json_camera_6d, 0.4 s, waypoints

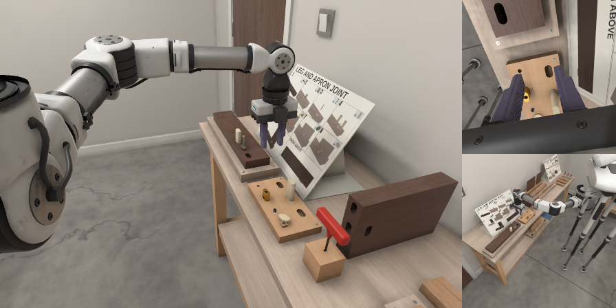R 113 -33 767, 1 86 52, 95 -17 25, 38. Base. Camera 507, -2 -86 -52
{"arm": {"position": [0.113, -0.033, 0.767], "rotation": [-0.300, -0.490, 0.819, 0.954, -0.167, 0.250], "gripper": 0.038}, "base": [0.000, 0.000, 0.000]}

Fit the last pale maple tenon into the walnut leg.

{"arm": {"position": [0.156, 0.041, 0.695], "rotation": [-0.300, -0.485, 0.822, 0.954, -0.166, 0.250], "gripper": 0.038}, "base": [0.000, 0.000, 0.000]}
